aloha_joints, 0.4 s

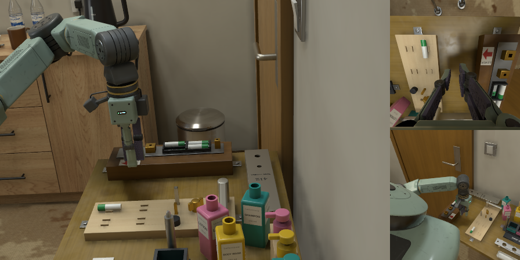R joints -59 107 71 126 66 94 123, 578 -53 102, 1 1 -100, 24 97 1, 18. Torso joints 552. Base. Camera 550 -1076 610, 15 90 -41, 98 -20 -8
[-1.027, 1.871, 1.247, 2.204, 1.145, 1.646, 2.142, 0.15, 0.552, 0.000, 0.000, 0.000]

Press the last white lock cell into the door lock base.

[-0.881, 1.880, 1.218, 2.328, 1.106, 1.602, 1.873, 0.15, 0.552, 0.000, 0.000, 0.000]
